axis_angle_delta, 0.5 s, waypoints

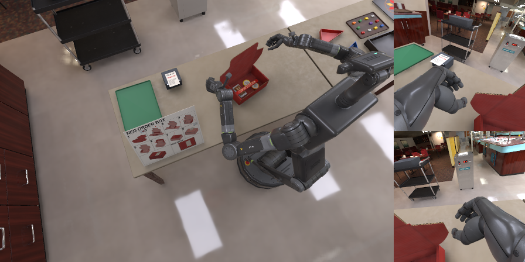R 562 -224 203, 35 61 -71, 87 -49 0, 25, tips 15 27 124, 21 67 125, 4 67 125, -13 68 122, -27 70 109. L 559 225 204, 36 -61 -71, -86 -50 0, 25, tips 15 -27 124, 21 -67 125, 4 -68 125, -13 -68 121, -28 -70 109. Base. Camera 4 734 1309, 30 -18 -94, -59 -81 -3

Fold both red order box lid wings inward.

right position: 0.3 5.6 -0.2; rotation: -0.81 -0.34 -0.47 0.3; gripper: 2.6; thumb: 0.0 -0.1 0.0; index: 0.0 0.0 0.0; middle: 0.0 0.0 0.0; ring: 0.0 0.0 0.0; little: 0.0 0.0 0.0
left position: 0.1 -5.2 -0.2; rotation: 0.29 0.08 -0.95 0.4; gripper: 2.6; thumb: 0.0 0.2 0.0; index: 0.0 -0.1 0.0; ring: 0.0 0.1 0.0; little: 0.0 0.0 0.0
base: 0.0 0.0 0.0
